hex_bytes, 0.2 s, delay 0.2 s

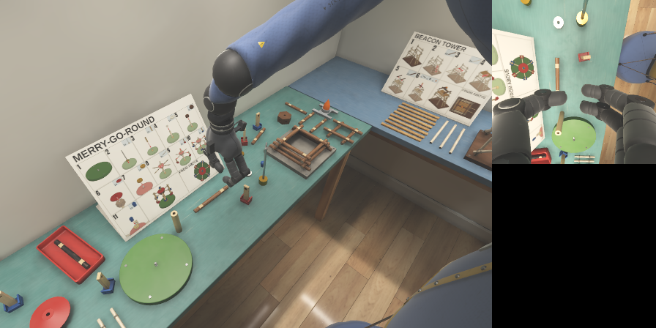R -54 619 545, 0 100 0, 71 0 -71, 21, tips 0 -23 159, 15 21 160, -15 21 160. Base. Camera 783, 1 72 69, 100 -1 0

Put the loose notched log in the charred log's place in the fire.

7D678B8AF800800800D1F8007D28008008328018008397FF800800800
